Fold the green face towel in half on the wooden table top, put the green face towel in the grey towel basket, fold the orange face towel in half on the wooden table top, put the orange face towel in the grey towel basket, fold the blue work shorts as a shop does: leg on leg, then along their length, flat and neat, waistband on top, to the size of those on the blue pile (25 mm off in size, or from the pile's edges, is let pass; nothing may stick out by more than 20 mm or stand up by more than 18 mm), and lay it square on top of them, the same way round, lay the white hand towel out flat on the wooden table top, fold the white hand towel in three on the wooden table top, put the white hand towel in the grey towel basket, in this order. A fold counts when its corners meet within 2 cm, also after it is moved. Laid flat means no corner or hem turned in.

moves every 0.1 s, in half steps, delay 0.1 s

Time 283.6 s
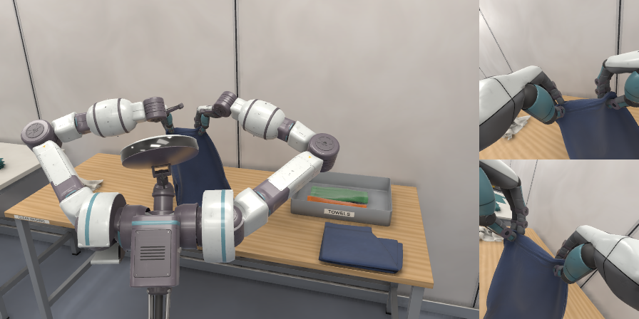C523 R452649706470592524461465585005t523548651i530574654m506573653e576645620 L420643693518588545539535415005t522453651i529429654m506426654e309628625

R517452483508506503500 L515452486508506503500
R516450482510506503500 L512450487508506503500
R514450481509506501500e507498490 L512450487508506503500e506482495
R515452483508506503500e503506500 L511450488509506501500e506486495
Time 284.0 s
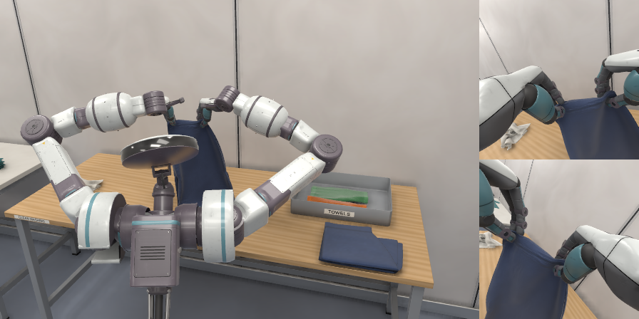C523 R456638703469590531466459585005t523548651i530574654m506573653e578645617 L423633691517586548534541415005t522453651i529430654m506426654e311623624

R513452485508506503500e504504498 L510454493509506501500e506486495
R515454483508508503500e504492491 L511452495508508503500e503484492
R514450481506510502500 L510452493508510503500e501486491
R513456479504512501500e498490499 L508456493506510502500e495490489
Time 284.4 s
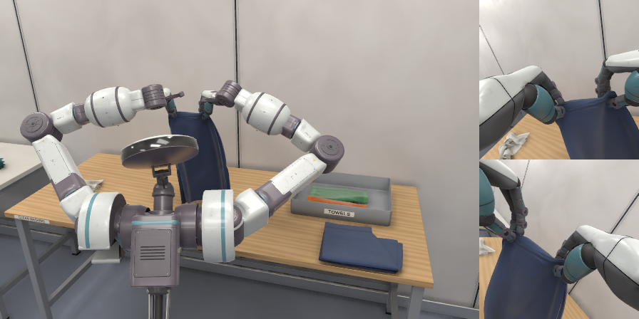C523 R458628700468587538471453584005t523548651i530574654m506573653e579645616 L426623690518583552529546416005t522453652i529430654m506426654e312620622

R509462484504510501500e493502510 L505462496504510501500e495496494
R505472489504508501500e493502510 L503470500503510500500t501496500
R505482494503506500500 L502482501503506500500t500497500
R502488497 L500490500
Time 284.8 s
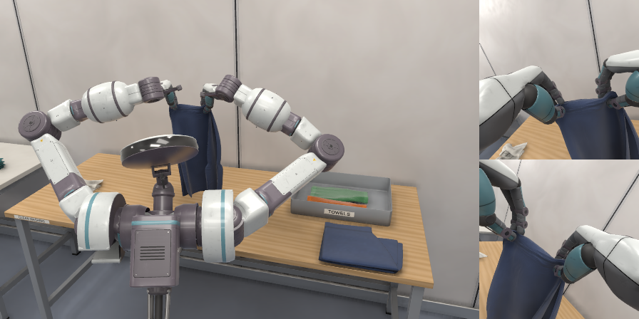C523 R461620697470585543478450584005t523548651i530574654m506573653e578644617 L427615688521582553522549416005t522453652i529430654m506426654e312618621

Lt501497499m500501500
Lt501496499i500503500
L500500500
hold
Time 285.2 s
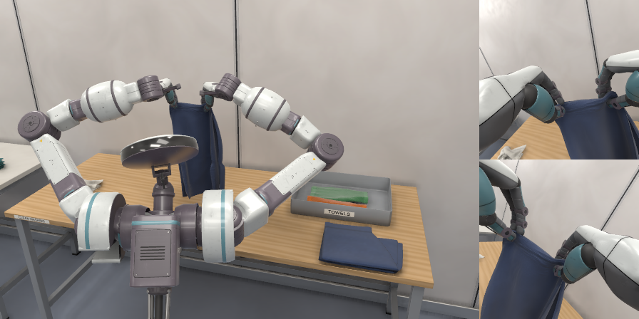C523 R461619696471585544479450584005t523548651i530574654m506573653e578643617 L427613688522581554522550416004t521453652i529430654m506426654e312618621

Li500503499m500502500
R501500498 Li500503499
Lt501495499
Li500503499
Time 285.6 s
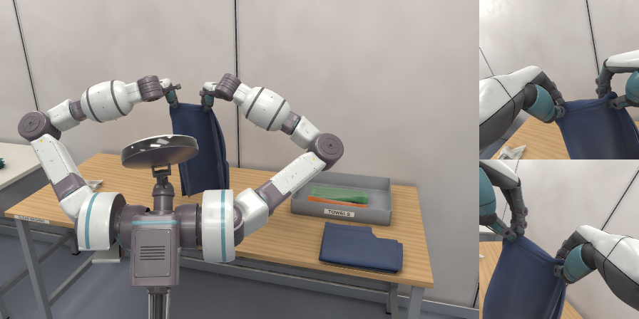C523 R461619696471585543479450584005t523548651i530574654m506573653e578643617 L427613689522581554522550416003t521453652i530431654m506427654e312618621

hold
Li500504499
hold
hold
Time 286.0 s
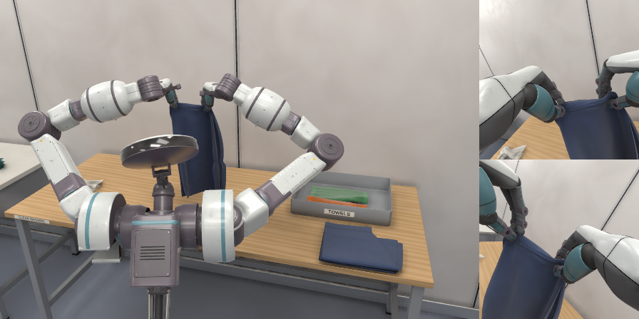C523 R461619696471585543479450584005t523548651i530574654m506573653e578644617 L427613689522581554522550416003t521452653i530431654m506428654e312618621

Lm500502500
Lt501494498m500502499
hold
hold
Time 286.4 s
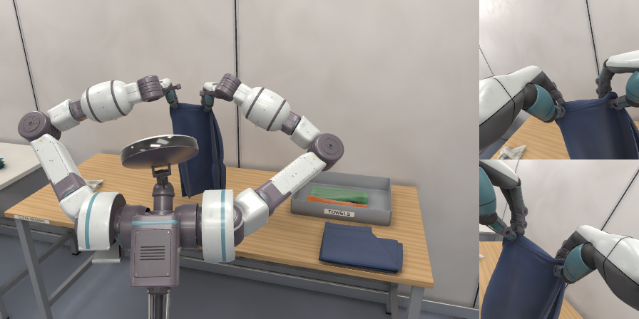C523 R461619696471585543479450584005t523548651i530574654m506573653e578644617 L427613689522581554522550416003t521453653i530431654m506428654e312618621

hold
hold
hold
hold
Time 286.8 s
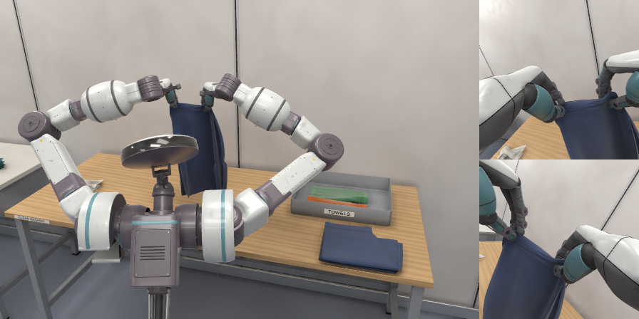C523 R461619696471585543479450584005t523548651i530574654m506573653e578644617 L427613689522581554522550416002t521452652i530431654m506429654e312618621

hold
hold
hold
hold
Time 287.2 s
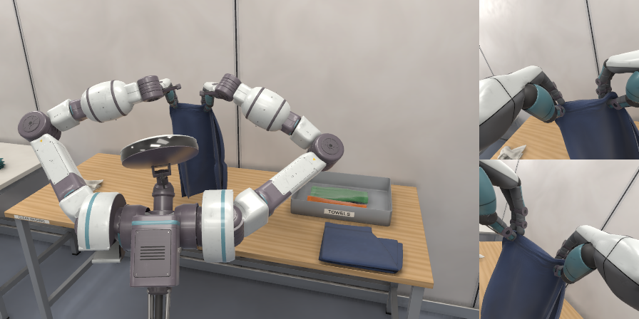C523 R461619696471585543479450584005t523548651i530574654m506573653e578644617 L427613689522581554522550416002t521452652i530431654m506429654e312618621

hold
hold
hold
hold
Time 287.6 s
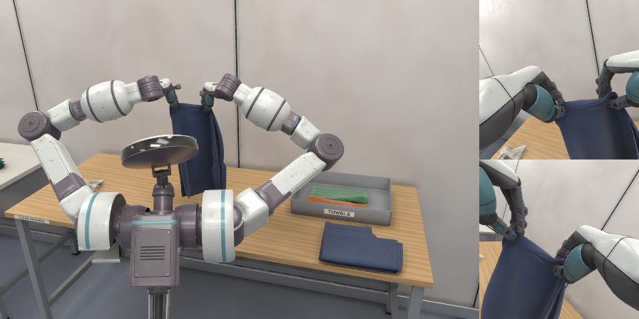C523 R461619696471585543479450584005t523548651i530574654m506573653e578644617 L427613689522581554522550416002t521452652i530431654m506429654e312618621

hold
hold
hold
hold
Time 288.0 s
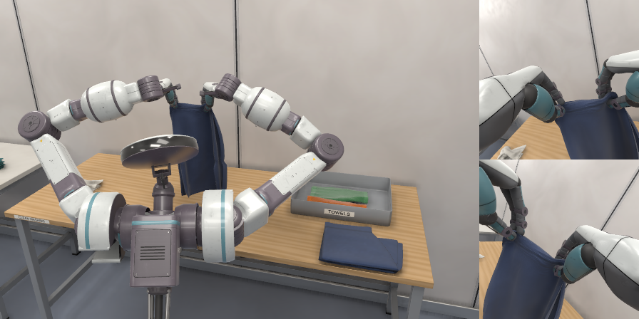C523 R461619696471585543479450584005t523548651i530574654m506573653e578644617 L427613689522581554522550416002t521452652i530431654m506429654e312618621

hold
hold
hold
hold
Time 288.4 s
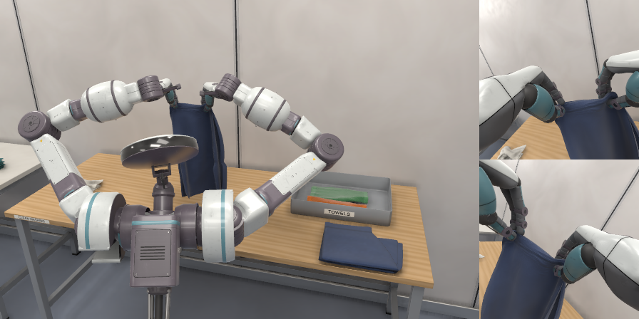C523 R461619696471585543479450584005t523548651i530574654m506573653e578644617 L427613689522581554522550416002t521452652i530431654m506429654e312618621

hold
hold
hold
hold
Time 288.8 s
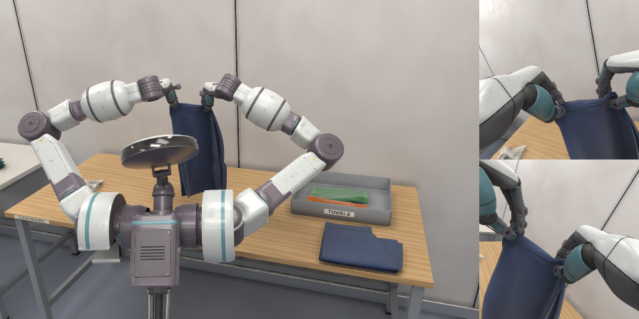C523 R461619696471585543479450584005t523548651i530574654m506573653e578644617 L427613689522581554522550416002t521452652i530431654m506429654e312618621

hold
hold
hold
hold
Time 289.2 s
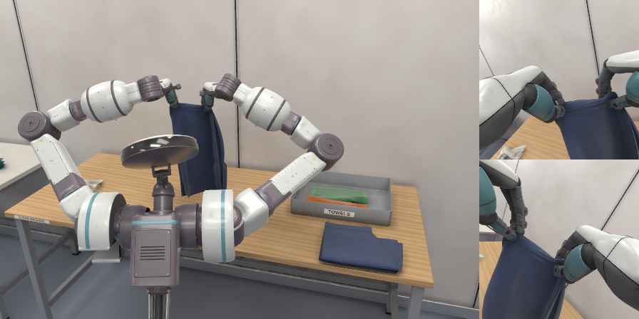C523 R461619696471585543479450584005t523548651i530574654m506573653e578644617 L427613689522581554522550416002t521452652i530431654m506429654e312618621

hold
hold
hold
B500500496
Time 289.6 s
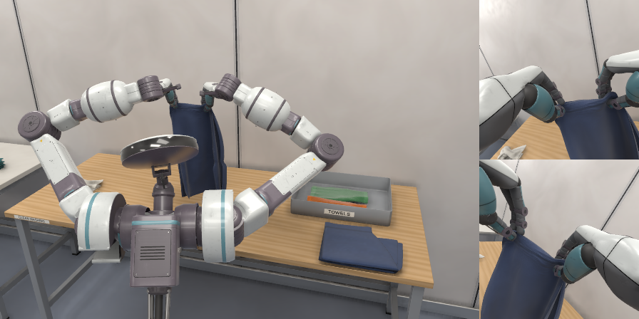C523 R461619696471585543479450584005t523548651i530574654m506573653e578644617 L427613689522581554522550416002t521452652i530431654m506429654e312618621

B499498483
B498496465
B496495448
B495494437
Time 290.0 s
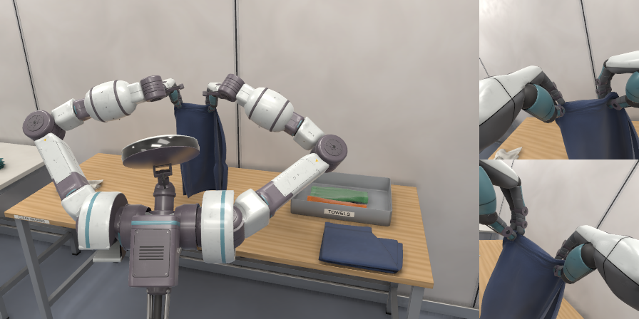C523 R469619695474586545482450585005t523548651i530574654m506573653e583643610 L435613689525581553518550415002t521452652i530431654m506429654e317618626

B495493433
B496493437
B497495446
Li500505499 B497496460
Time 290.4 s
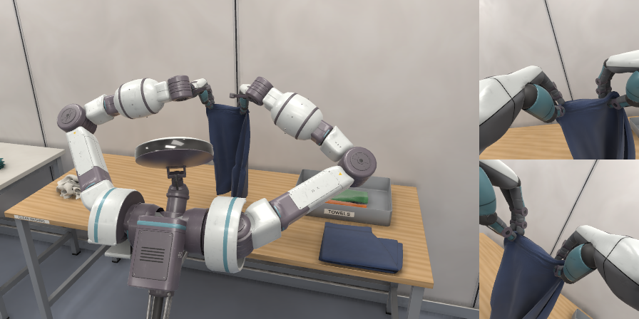C523 R505619683482585549499450587005t522548651i530574654m506573653e600644579 L470613683533581548502550413002t521452652i530431654m506429654e342618644

Lt501492498i500506498m500502500 B498498478
Lt501490497i500507497m500502499
R494498501 Lt501488496i499507497m500503499
Lt501486496i499508497m500503499
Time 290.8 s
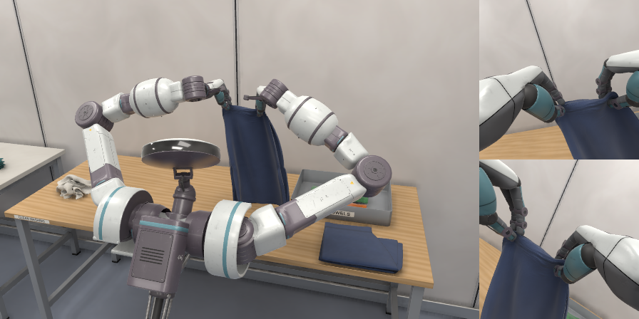C523 R519619676486585550505450586005t522548651i530574654m506573653e606644565 L484613679537581545495550414001t521452653i530432654m506429654e353618650

Lt501489496i499507497
Lt501494498i500504499m500501500
hold
hold
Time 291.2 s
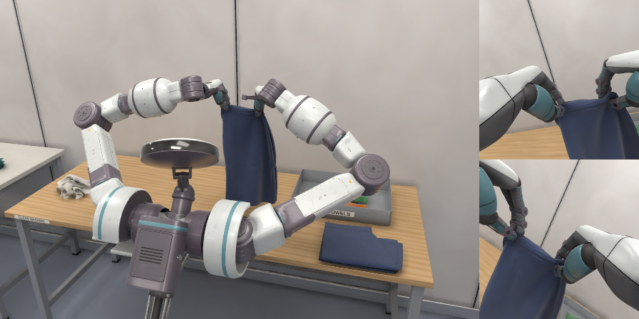C523 R518619677486585550505450586005t522548651i530574654m506573653e605643566 L483613680537581545495550413001t521452652i529431654m506430654e352618650

Ri500492497
hold
hold
hold
